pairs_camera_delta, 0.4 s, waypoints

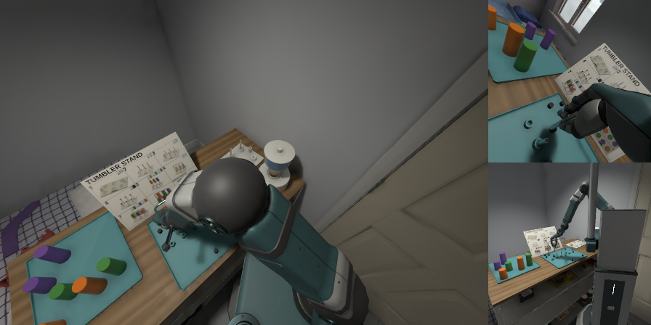R -300 257 710, 0 61 79, -90 -35 27, 1, tips 15 39 124, 23 55 125, 6 54 125. Base. Camera 862, 0 -61 -79

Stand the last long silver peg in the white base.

position x=+38 y=-145 z=-12 rotation rx=-0.1 ry=+7.3 rz=+9.0 grip=-1 thumb thumb_x=+1 thumb_y=+9 thumb_z=-3 index index_x=-1 index_y=-5 index_z=-2 middle middle_x=+0 middle_y=-3 middle_z=-2 | base forward=+0 left=+0 turn_left=+0.0
